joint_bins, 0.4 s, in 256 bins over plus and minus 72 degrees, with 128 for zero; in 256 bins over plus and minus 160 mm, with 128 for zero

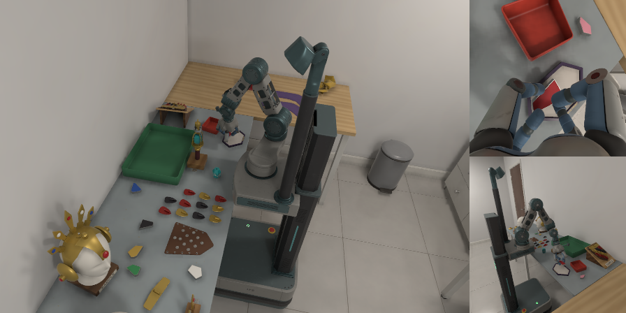R joints 104 -90 25 136 22 11 156, 281 -356 814, 3 -39 -92, -100 -7 0, 28, tips 0 -21 156, 21 0 125, 0 26 161, -21 0 125. Torso joints 574. Base. Camera 62 1210 2034, 8 -75 -66, -98 -17 8

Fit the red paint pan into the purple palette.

133 123 130 125 128 129 128 21 128 128 128 128 128 128 128 128 128 128 128 128 127 128 128 128
